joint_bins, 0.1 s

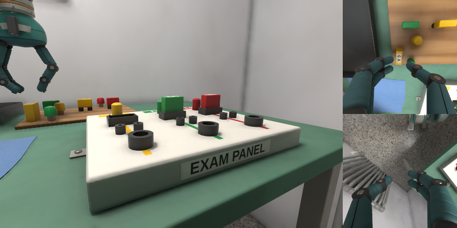R joints 151 98 -98 116 -64 96 139, 429 -305 161, -1 2 -100, 1 100 2, 34, tips 0 -26 145, 12 25 146, -12 25 147. L joints 97 106 -57 104 -74 94 -24, 461 432 91, -1 0 -100, 65 -76 0, 27, tips 0 22 145, 12 -21 147, -12 -22 147. Torso joints 326. Base. Head 14 12. Camera 178 23 101, 95 24 -20, 25 -97 0

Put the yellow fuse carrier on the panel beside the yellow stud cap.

128 128 128 128 128 128 128 69 128 128 128 128 128 128 128 128 128 127 129 128 128 128 127 126 54 128 128 128 128 128 128 128 128 128 128 128 128 128 128 128
